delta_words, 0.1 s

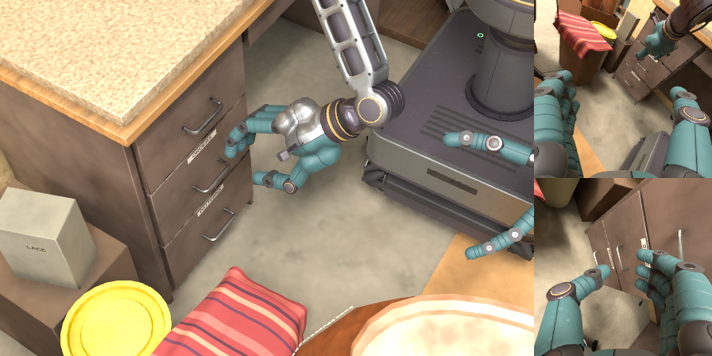R -64 1191 969, -71 68 18, -47 -65 59, 54, tips 0 -43 232, 37 40 234, 0 40 234, -37 40 234. L 375 1160 841, -95 30 1, -14 -49 86, 202, tips 0 120 232, 37 -117 234, 0 -117 234, -37 -117 234. Camera 1696, -2 79 61, 100 3 0

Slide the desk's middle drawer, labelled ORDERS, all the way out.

R down 23 away 1 tipaway 0 open 1t500500500i500500500m500500500r500500500 L right 1 down 21 away 1 tipaway 0
